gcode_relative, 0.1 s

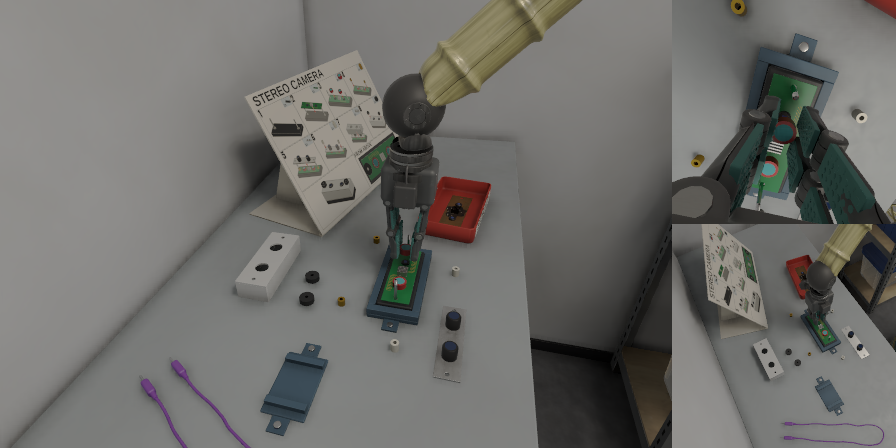R 793 -152 68, 0 0 -100, -99 -17 0, 19. Camera 609 433 498, 40 -74 -54, -89 -45 -5

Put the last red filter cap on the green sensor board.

G91 G1 X-0.4 Y-0.1 Z-2.7 A0.0 B0.0 C0.0 S14.3
